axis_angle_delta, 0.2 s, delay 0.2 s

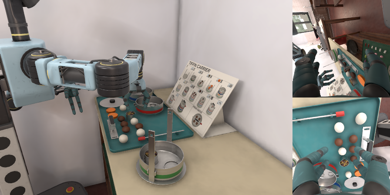R 420 -261 136, 2 6 -100, -90 43 1, 61, tips 19 -39 130, 19 38 131, -19 39 131, -19 -39 131. L 218 5 107, -20 -88 -42, 27 36 -89, 112, tips 19 66 131, 19 -66 131, -19 -66 131, -19 66 131. Base. Camera -61 -971 523, 56 74 -38, 79 -61 -1

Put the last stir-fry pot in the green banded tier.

right position: 4.2 10.1 -2.6; rotation: -0.13 0.09 -0.99 22.6; gripper: 6.1; thumb: 0.0 0.0 0.0; index: 0.0 0.0 0.0; middle: 0.0 0.0 0.0; ring: 0.0 0.0 0.0
left position: 0.0 0.1 0.0; rotation: -0.97 0.05 -0.25 0.1; middle: 0.0 0.0 0.0
base: 0.0 0.0 0.0
